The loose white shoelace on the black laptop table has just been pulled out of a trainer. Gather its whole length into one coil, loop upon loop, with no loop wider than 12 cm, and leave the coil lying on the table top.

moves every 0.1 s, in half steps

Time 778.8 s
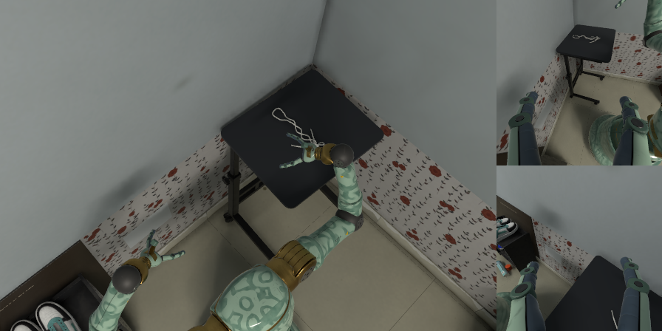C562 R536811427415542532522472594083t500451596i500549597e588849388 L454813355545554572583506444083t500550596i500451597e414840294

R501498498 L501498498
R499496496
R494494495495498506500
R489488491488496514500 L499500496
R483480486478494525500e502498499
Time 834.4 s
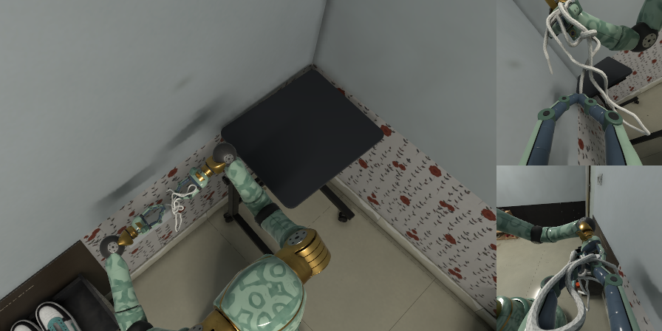C562 R460807386428531438435500576000t500500597i500506598e525840385 L447825384573503568551564443000t500503597i500496598e437840298

Lt500495498
Lt500497498i500508497
Li500507497
hold
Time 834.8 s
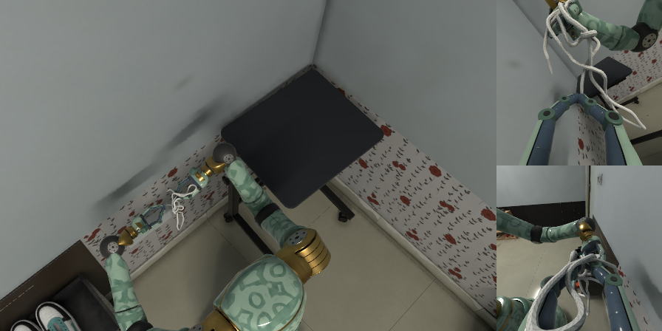C562 R460807386428531438434500576000t500500597i500506598e525840385 L447825384573503568551564443000t500503596i500496598e437840298

Lt500496498i500508496
hold
hold
Li500508496
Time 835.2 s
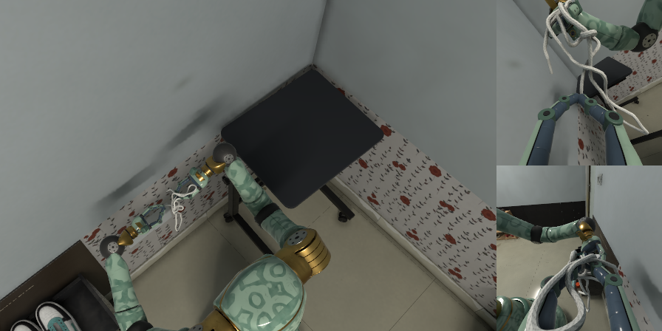C562 R460807386428531438434500576000t500500597i500506598e525840385 L447825384573503568551564443000t500503596i500496598e437840298

hold
hold
hold
hold
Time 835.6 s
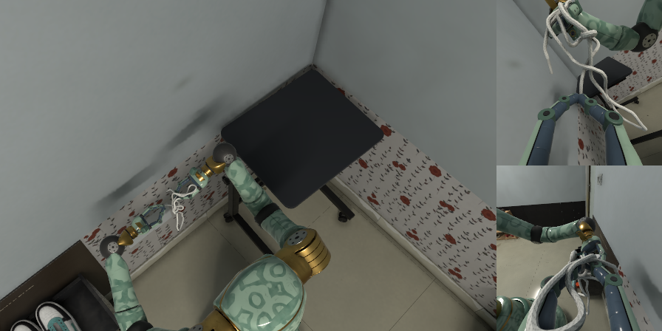C562 R460807386428531438434500576000t500500597i500506598e525840385 L447825384573503568551564443000t500503596i500496598e437840298

Lt500496497
Li500507496
hold
Lt500497498
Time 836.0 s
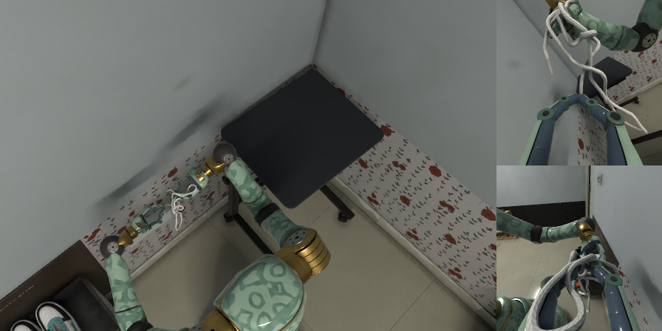C562 R460807386428531438434500576000t500500597i500506598e525840385 L447825384573503568551564443000t500503595i500496597e437840298

hold
hold
hold
Li500506497
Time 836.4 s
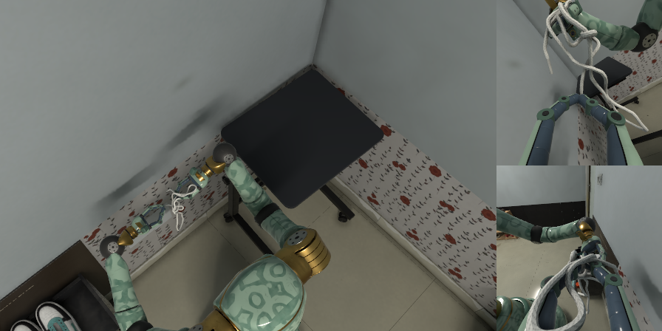C562 R460807386428531438434500576000t500500597i500506598e525840385 L447825384573503568551564443000t500503595i500496597e437840298

hold
hold
Lt500500499i500503498
Lt500508500i500494500
Lt500516501i500485501
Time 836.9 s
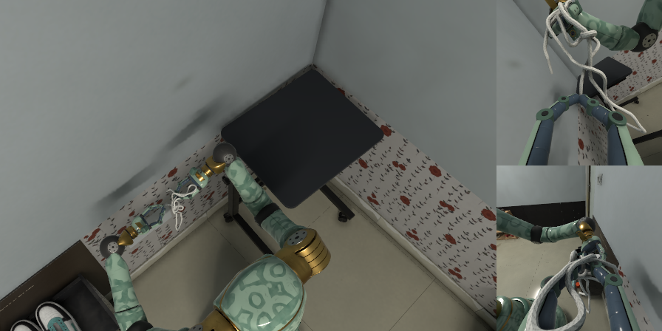C562 R460807386428531438434500576000t500500597i500506598e525840385 L447825384573503568551564443000t500505595i500496597e437840298

Lt500517501i500483501
Lt500511500i500487500
Lt500504500i500494500
Li500498499
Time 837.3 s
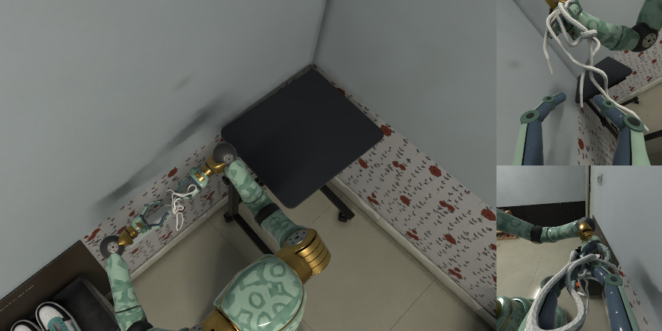C562 R460807386428531438434500576000t500500597i500506598e525840385 L447825384573503568551564443030t500521596i500480597e437840298

Lt500499500i500500499
hold
Lt500499500i500501500
hold
Lt500499500
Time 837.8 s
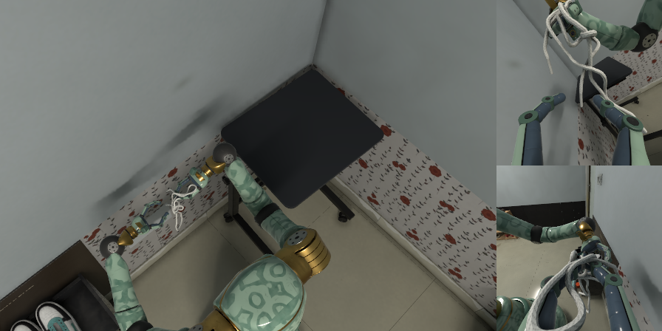C562 R460807386428531438434500576000t500500597i500506598e525840385 L447825384573503568551564443028t500520596i500481597e437840298

Li500501500
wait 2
L503498500i500501500
L506498502t500496500i500504500
L510500504
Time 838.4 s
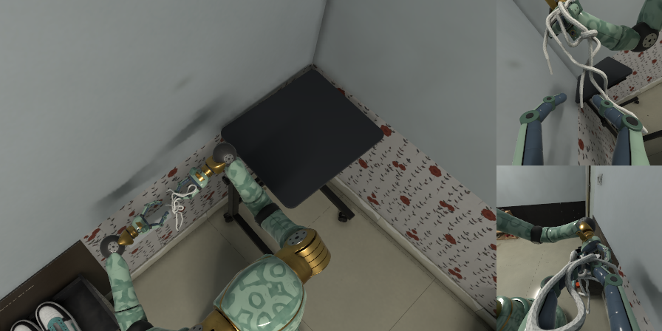C562 R460807386428531438434500576000t500500597i500506598e525840385 L447825385573503568551564443026t500518596i500482597e438840298

L512500505t500499500i500503499
L510498506t500495498i500509497
L510498506t500498500i500504499
L510500506t500494499i500509498
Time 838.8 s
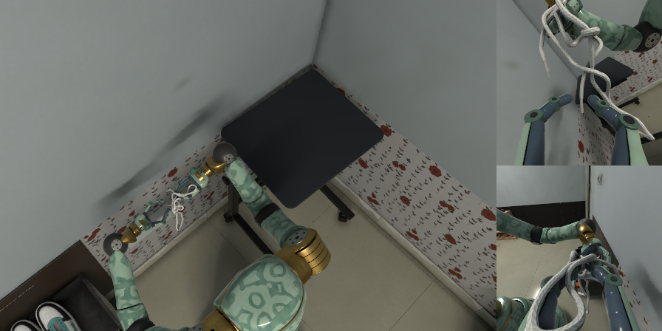C562 R460807386428531438435500576000t500500597i500506598e525840385 L449825386573503568551564443014t500514595i500489595e438840299

L510500506t500502501i500497501
L509498505t500502501i500496502
L507498501
Li500497501
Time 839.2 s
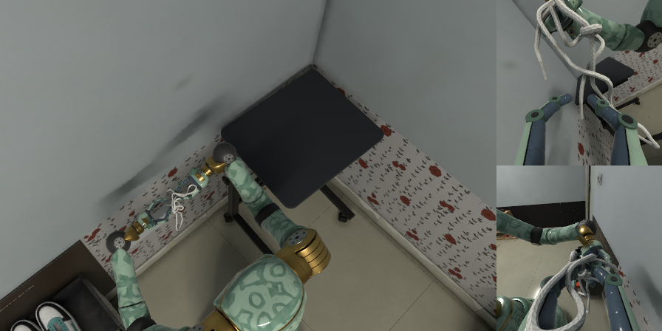C562 R460807386428531438435500576000t500500597i500506598e525840385 L450825388573503568551564443017t500515596i500487597e439840300

hold
hold
Lt500495500i500505500
L500498497
Lt500495500i500505500
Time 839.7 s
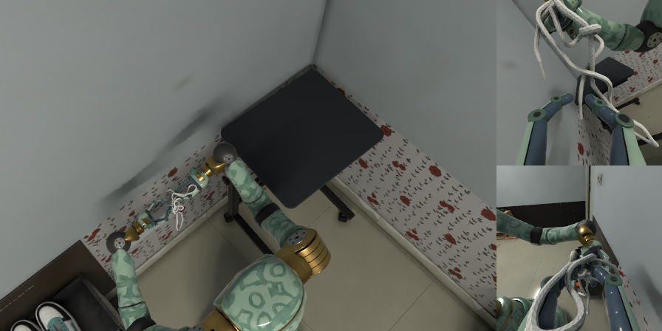C562 R460807386428531438434500576000t500500597i500506598e525840385 L450825387573503568551564443011t500511596i500490597e439840300

Lt500495500i500505500
Lt500495500i500505500
Lt500495500i500505500
Lt500495500i500506500
Lt500495500i500506500
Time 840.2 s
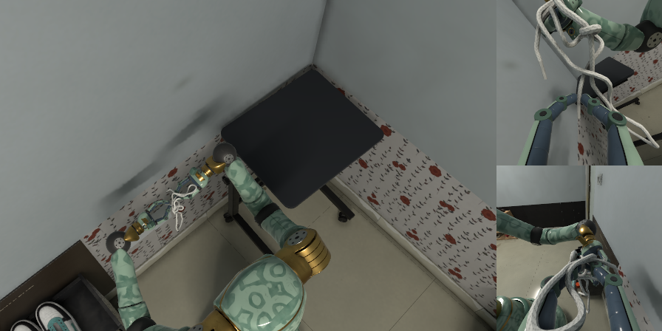C562 R460807386428531438434500576000t500500597i500506598e525840385 L450825387573503568551564443001t500506597i500494598e439840300

Lt500494499i500507499
Lt500492499i500508499
Lt500495498i500507497
Lt500490495i500515493
Lt500484492i500522488
Lt500483491i500523487
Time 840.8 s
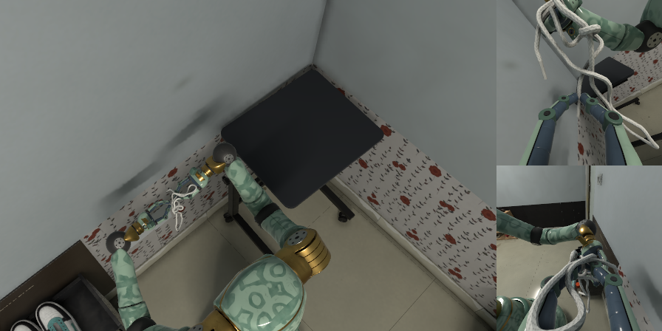C562 R460807386428531438434500576000t500500597i500506598e525840385 L450825387573503568551564443000t500505598i500495599e439840300

hold
hold
R501500499496500504500 L494496489494500495500
R501500499491500510500 L485492478488500489500
R501500499488500513500 L478488470484498485500
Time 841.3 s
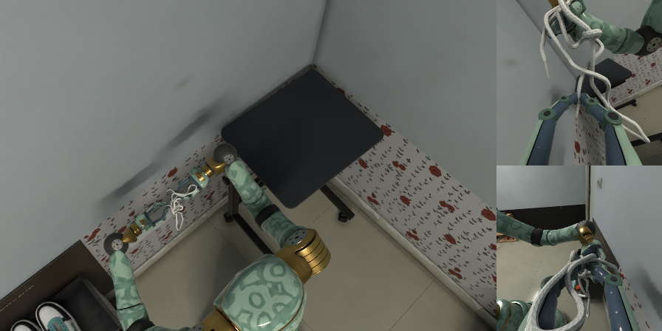C562 R460807386427526437434500576000t500500597i500506598e525841384 L448824385573503568553560440000t500505598i500495599e438840299

R501500499487500515500 L475488467482498484500
R501500499485500516500 L475488467481500483500
R501500499485500516500 L475488467482500481500
R501500499488500513500 L478488470483498483500
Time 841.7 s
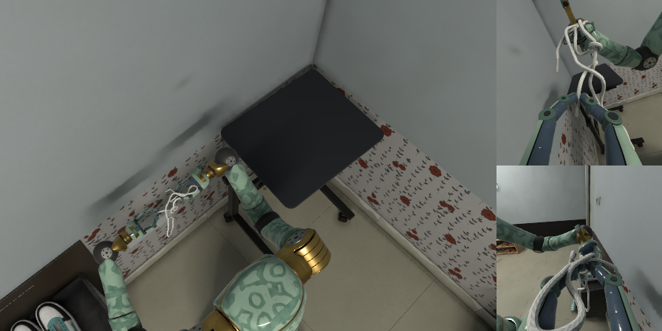C562 R460807386425510435434500576000t500500597i500506598e525844379 L443822379573503568561543433000t500505598i500495599e435838293

R504500498491500510500 L483490474485500487500
R504500498493500507500 L489494485
R501498499
L503498500500500500500
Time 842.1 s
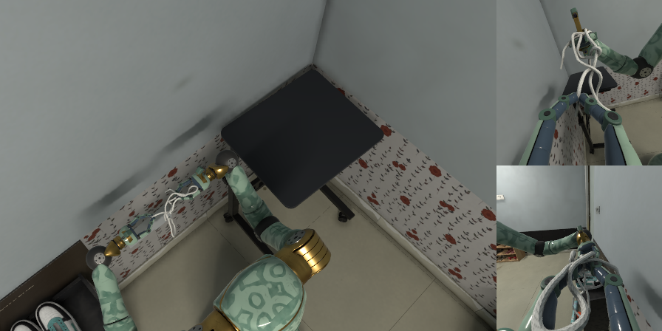C562 R460807386424503435434500576000t500500597i500506598e525846377 L440821375573504568563535430000t500504598i500495599e433837290

hold
hold
hold
hold
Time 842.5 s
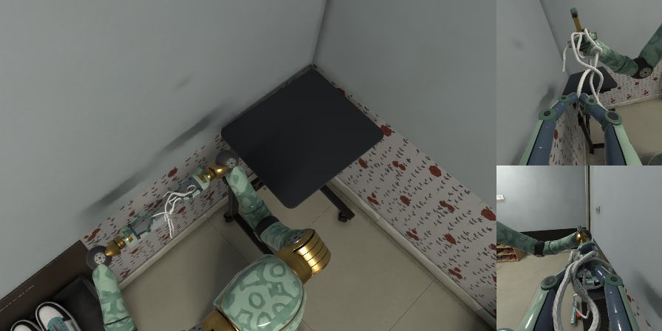C562 R460807386424503435434500576000t500500597i500506598e525846377 L440821375573504568563534430000t500504598i500495599e433837291

R503498497
hold
hold
hold
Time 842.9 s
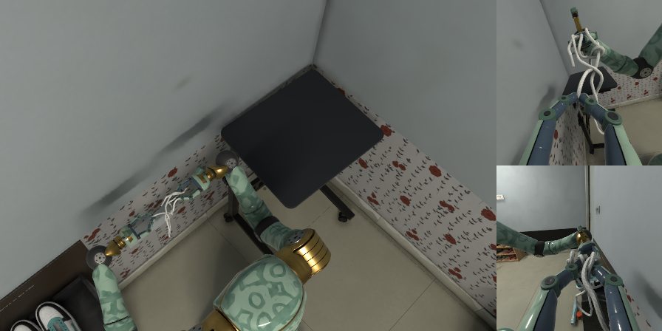C562 R460807385424503435435500576000t500500597i500506598e525846377 L440821375573504568563534430000t500504598i500495599e433837291

hold
hold
Rt500505498
Rt500499500i500496498
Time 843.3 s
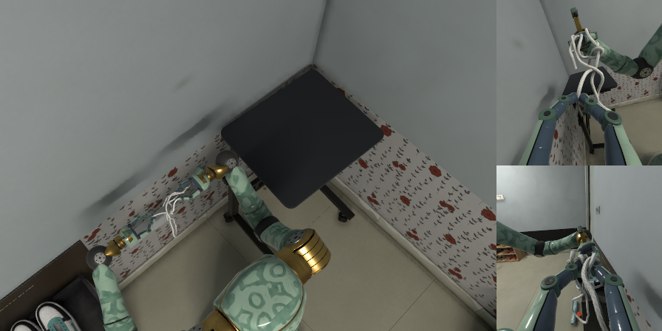C562 R460807385424503435435500576000t500500597i500506598e525846377 L440821375573504568563534430000t500504598i500495599e433837291

Rt500486501i500509500
Rt500475500i500519499
Rt500475499i500520499
Rt500479497
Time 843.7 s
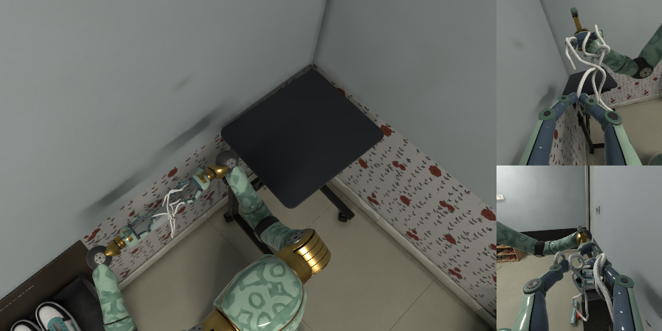C562 R460807385424503435435500576029t500480598i500519598e525846377 L440821375573504568563534430000t500504598i500495599e433837291

hold
Rt500498499
Rt500502501
Rt500504501
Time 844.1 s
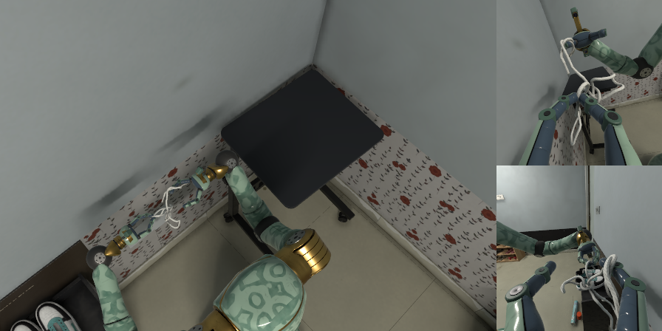C562 R460807385424503435435500576045t500471596i500527597e525846377 L440821375573504568563534430000t500504598i500495599e433837291

hold
hold
hold
hold
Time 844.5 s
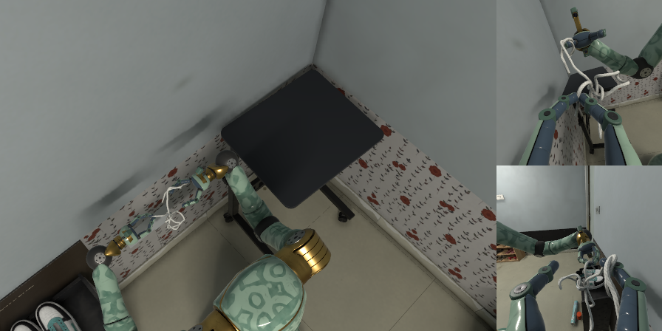C562 R460807385424503435435500576043t500473596i500527597e525846377 L440821375573504568563534430000t500504598i500495599e433837291

hold
hold
hold
hold
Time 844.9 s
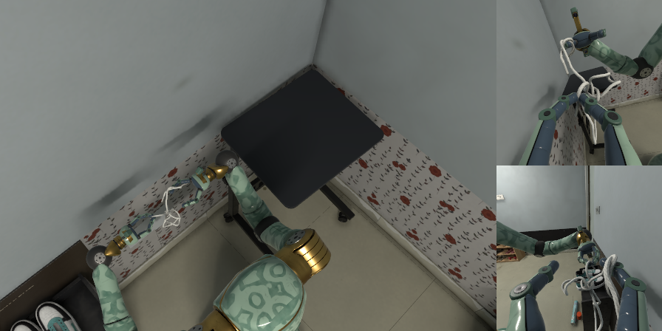C562 R460807385424503435435500576043t500473596i500527597e525846377 L440821375573504568563534430000t500504598i500495599e433837291

hold
hold
hold
hold
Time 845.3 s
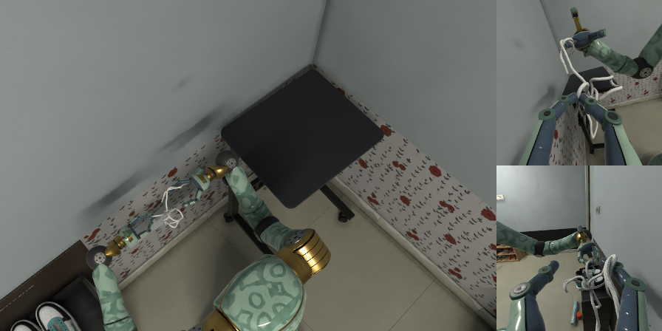C562 R460807385424503435435500576043t500473596i500527597e525846377 L440821375573504568563534430000t500504598i500495599e433837291

hold
hold
hold
hold
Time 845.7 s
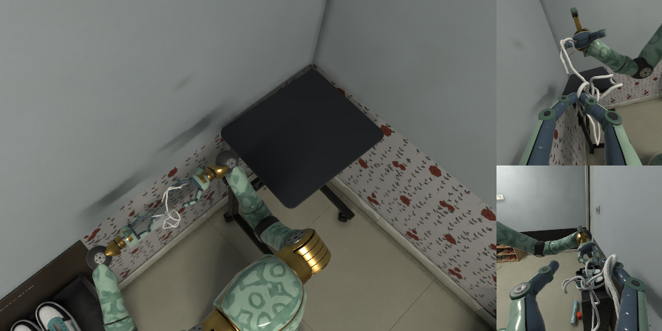C562 R460807385424503435435500576043t500473596i500527597e525846377 L440821375573504568563534430000t500504598i500495599e433837291

R504504501 L504482496499500499500e490490496
R509510505 L504460493497500497500
R515516508 L504438490496498496500
R518522510 L505422488496500496500
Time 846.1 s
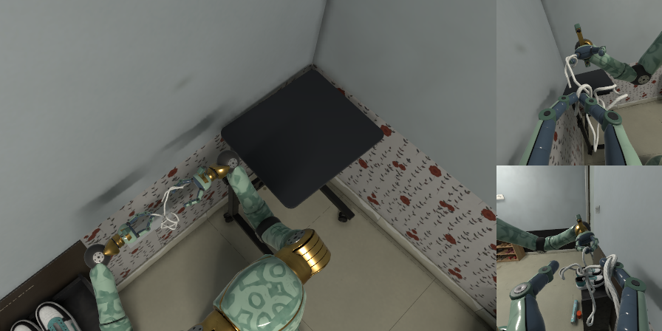C562 R461809387424503435435500576043t500473596i500527597e526847377 L440813374573504568564532430000t500504598i500495599e430834290

R519526512499500501500 L506414487496500496500
R519526512 L506410487495500493500
R519526512500500503500 L506408484495500493500
R519528512 L508410485494500495500
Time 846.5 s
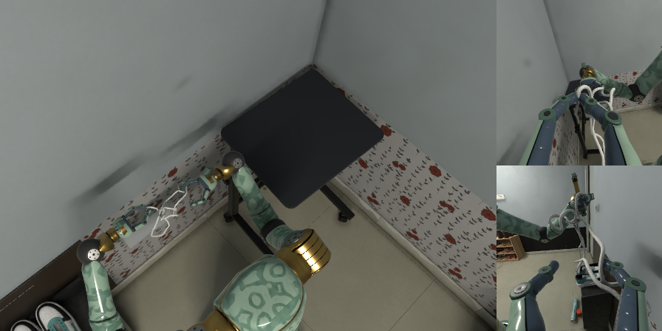C562 R465815389424502435435500576043t500473596i500527597e530849375 L441794371573503568565526429000t500504598i500495599e425826291

R518528510499500501500 L509410487494500495500
R519528509 L509410487494500495500
R519528506499500501500 L511410488494500495500
R519528503 L514410491494498495500
